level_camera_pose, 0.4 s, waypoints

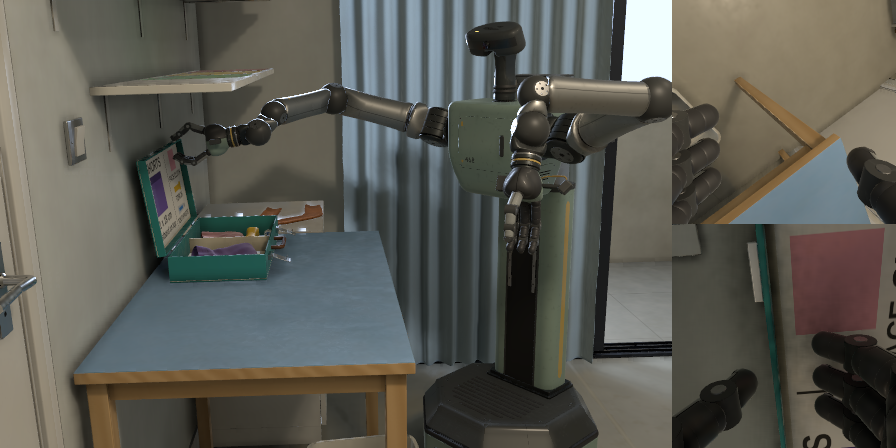R -461 257 2021, -99 14 -1, 14 99 0, 34, tips 0 -26 145, 23 26 146, 0 26 146, -23 27 146. L 349 381 1366, -20 90 -40, -45 -44 -78, 81, tips 0 50 145, 23 -49 147, 0 -49 146, -23 -49 147. Base. Camera 1352, -1 24 97, 100 3 0
R385564755401514499514599500034t500500500i500500500m500500500r500500500 L587595591480590460455456422081t500500500i500500500m500500500r500500500 B500500500

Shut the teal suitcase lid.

R379564755401514499514599500030i500498500m500498500r500498500 L587595591480590461455456422082t500501500
